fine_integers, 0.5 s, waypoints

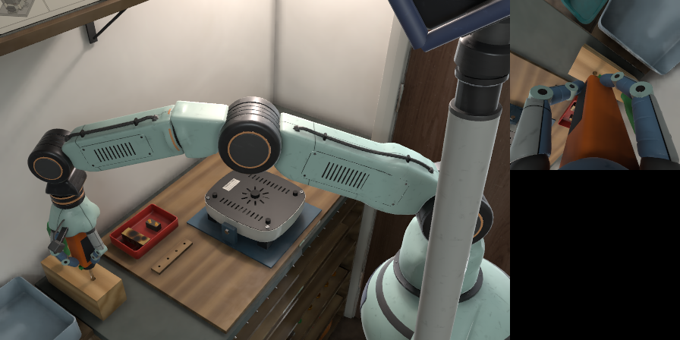R 582 363 153, 2 1 -100, 100 5 2, 37, tips 0 -26 145, 26 1 145, -12 25 144. Base. Camera -93 712 892, 45 -65 -61, -82 -57 0
58235,36297,15332,21598,22700,273,3709,0,-2569,14455,2650,110,14463,-1189,2471,14381,0,0,0

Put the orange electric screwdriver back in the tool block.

58187,36227,13712,21599,22704,289,2188,100,1095,12150,-2063,-1468,10568,2084,-1091,10789,-1,0,0
